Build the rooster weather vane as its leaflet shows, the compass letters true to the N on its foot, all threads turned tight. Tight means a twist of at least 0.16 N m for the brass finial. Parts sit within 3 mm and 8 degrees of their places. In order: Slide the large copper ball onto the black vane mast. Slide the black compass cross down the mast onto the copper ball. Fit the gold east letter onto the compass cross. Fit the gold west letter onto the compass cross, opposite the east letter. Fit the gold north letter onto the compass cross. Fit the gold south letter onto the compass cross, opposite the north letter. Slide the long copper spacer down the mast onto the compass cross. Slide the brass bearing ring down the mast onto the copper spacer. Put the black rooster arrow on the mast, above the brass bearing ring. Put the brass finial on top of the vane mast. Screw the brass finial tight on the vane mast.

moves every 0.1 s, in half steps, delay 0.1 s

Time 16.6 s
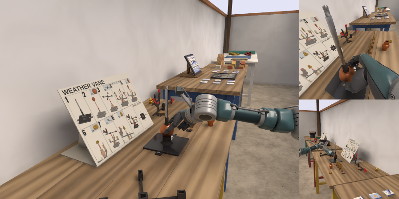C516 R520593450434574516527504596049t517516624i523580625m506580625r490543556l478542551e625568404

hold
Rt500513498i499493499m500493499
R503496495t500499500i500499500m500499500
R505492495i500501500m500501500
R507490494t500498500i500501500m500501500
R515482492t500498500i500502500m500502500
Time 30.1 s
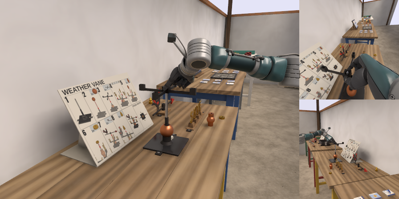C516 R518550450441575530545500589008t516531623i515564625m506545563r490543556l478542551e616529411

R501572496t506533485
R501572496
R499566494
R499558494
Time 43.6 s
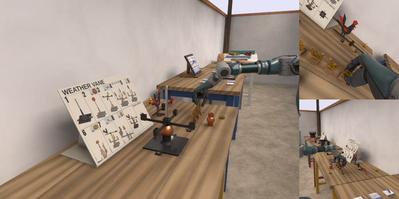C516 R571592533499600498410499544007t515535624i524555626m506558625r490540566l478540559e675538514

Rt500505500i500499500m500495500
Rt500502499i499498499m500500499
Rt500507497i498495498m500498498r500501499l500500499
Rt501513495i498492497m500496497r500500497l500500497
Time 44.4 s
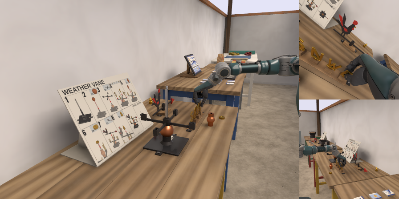C516 R571592533499600498410499544000t515538624i524553626m507553625r490540563l479540556e675538514

R500472498r500500497l500500498
R499462496r500500497l500500498
R501452496500498500500
R501442496r500501498l500501498e499478502
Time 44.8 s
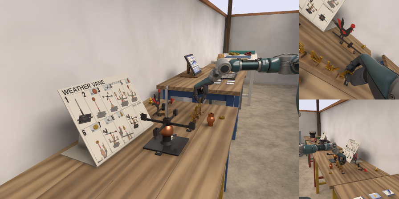C516 R571586533499600498410499543000t515538624i524552626m506554625r490540559l479540554e675536514

R499432486500492500500e499474502
R498424468500484500500e499472502
R492430442500476500500t502513495r499501498l500501499
R485440423500470500500
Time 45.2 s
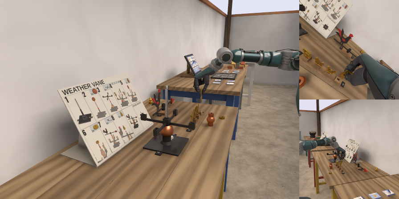C516 R570571529498600498407499536000t515538624i524552626m506554625r490541558l478541552e675531514

R476458415500466500500
R473472416500464500500r500502499
R469482419500462500500
R473488424500464500500
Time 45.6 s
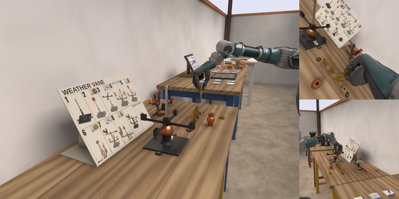C516 R565563511498600498401499510000t515538624i524552626m506554625r490542556l478542551e671529515

R476492428500464500500e466500503
R476494430500464500500e466496503
R477494432498464500500
R479494433498464500500
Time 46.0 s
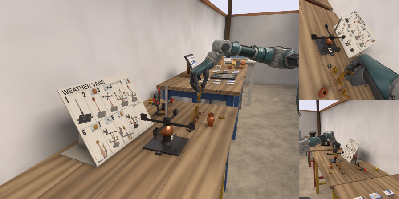C516 R559561496498600498401498483000t515538624i524552626m506554625r490543556l478542551e663528516

R481496435500464500500
R481498435500464500500
R481498433498464500500
R481498433498464500500
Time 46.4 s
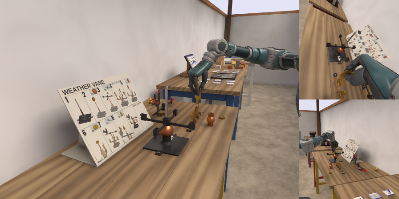C516 R554560482499600497410497457000t515538624i524552626m506554625r490543556l478542551e653529516

R481498433500464500500
R481498433500464502500
R480498431500464502500e448502489
R482498428500466500500e447500487
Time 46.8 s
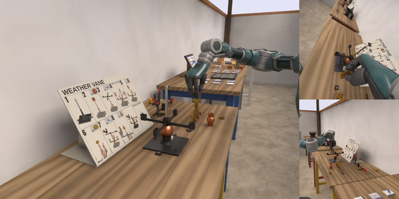C516 R550560468498600496425496434000t515538624i524552626m506554625r490543556l478542551e642531514

R481498424500466500500e440500482
R480500421498464500500
R480498422500466500500t503513496
R481498424500472500500
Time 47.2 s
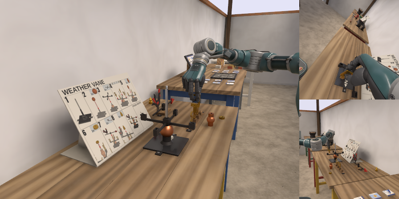C516 R546560452499600495445496417000t515538624i524552626m506554625r490543556l478542551e629531510

R486500436500478500500
R490500451500486500500
R493500473500492500500
R497500488
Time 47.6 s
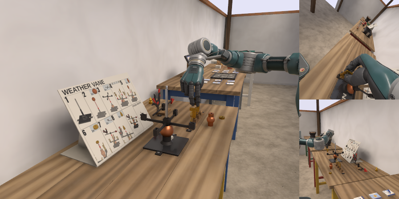C516 R542560440500600495458496410000t515538624i524552626m506554625r490543556l478542551e618532505

hold
hold
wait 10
R495500495498504500500
R492502492498508500500t503514495m499496498
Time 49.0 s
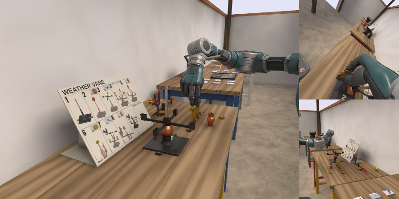C516 R542560439500600495458495409000t515538624i524552626m506554625r490543556l478542551e617532504

R492508492498510499500
R496512493498508499500
R499514494498504500500
R499514496
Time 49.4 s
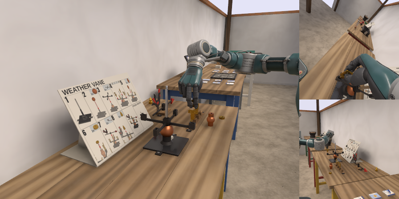C516 R541561438500600493453494412000t515538624i524552626m506554625r490543556l478542551e617533504

R500514498
R500512498
R501514496e502502501
R501516496
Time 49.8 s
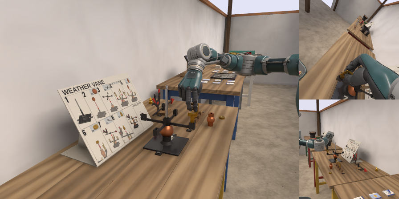C516 R540564438499600493452493412000t515538624i524552626m505554625r490543556l478542551e617535504

R500516498
R500516500
R500514500
R501508498
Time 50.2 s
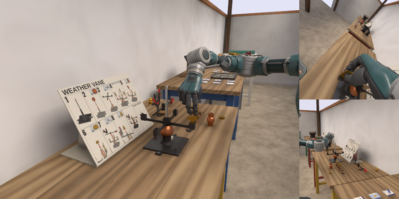C516 R540568438499600493452493412000t515538624i524552626m505554625r490543556l478542551e618536504

hold
R499500496
Rt502513495i498491496
hold
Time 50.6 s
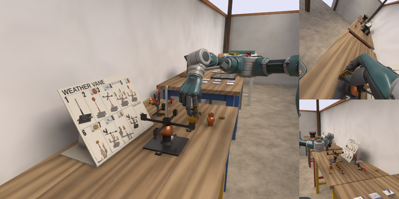C516 R540569438499600493452493412000t515538624i524552626m505554625r490543556l478542551e618537504

hold
hold
R501500498t502510497i498494498m500497499
Rt501504499i499498499m500499499
Rt500499500i500501500m500501500
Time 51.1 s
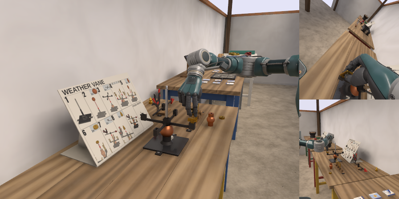C516 R540569438499600493452493412000t515538624i525551625m505554625r490543556l478542551e618537504

Rt500499500i500501500m500501500
Rt500498500i500502500m500502500
Rt500498500i500502500m500503500
Rt500495500i500507500m500506500r500499501l500499501
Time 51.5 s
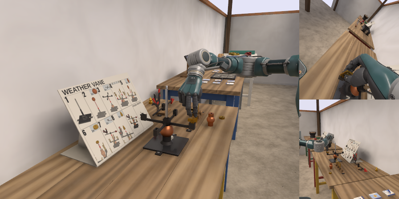C516 R541569438499600493452493412004t515536624i525554625m506556625r490543556l478542551e618537504

Rt500490500i500514500m500511500r500499502l500500503
Rt500492500i499512500m500509500r500498506l501498505
Rr500499504l500499503
Rm501502500r500497504l501497504
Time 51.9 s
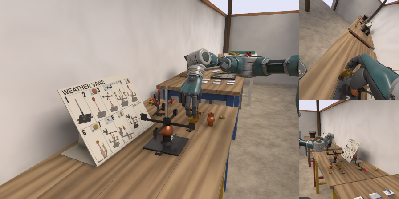C516 R541569438499600493452493412024t514527624i524566625m506566625r490541560l478540555e618537504

Rr500498503
Rr500499503l501499503
R500498498r500500502
R500494498r500500502
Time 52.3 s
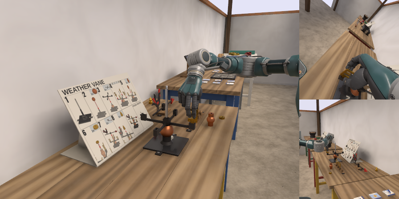C516 R541569438499600493452493412026t515526624i524567625m507567625r490539564l479538558e618537504

R500484498r500500502l500501501
R500472498
R502458500r500501501
R502450501500502500500
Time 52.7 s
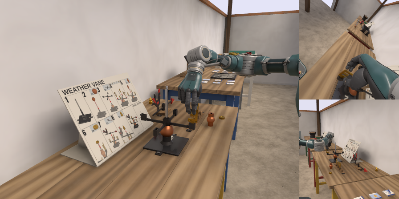C516 R540565439499600493452493412026t515526624i524567625m507567625r490539566l479539559e617535504

R504460507500504500500
R504478516502506501500
R510492531503514503500
R516498547503522503500e552492526
